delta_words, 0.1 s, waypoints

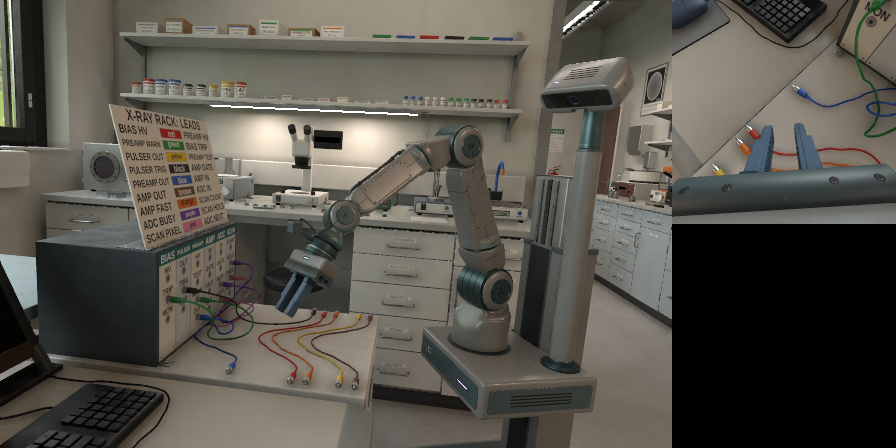R -83 314 908, -46 80 -38, -64 0 76, 23. Base. Camera 439, 1 15 99, 100 -6 0

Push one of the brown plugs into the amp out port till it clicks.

R right 77 down 23 near 28 ccw 21 B500500499
